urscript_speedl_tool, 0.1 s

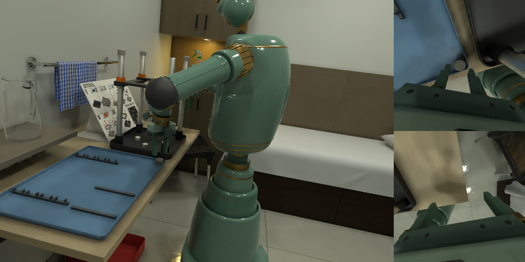R -12 332 1549, 0 100 0, 19 0 98, 110. L -105 410 998, 0 100 -1, 72 0 69, 41. Base. Camera 1231, 3 29 96, 99 -11 0

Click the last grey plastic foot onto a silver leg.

speedl(in_tool([0.000, 0.000, 0.000, 0.00, 0.00, 0.00]), a=5) # right
rq_move(0) # right
speedl(in_tool([-0.002, 0.004, 0.069, 0.00, 0.00, 0.00]), a=5) # left
rq_move(159) # left
set_base([0.000, 0.000, 0.00])
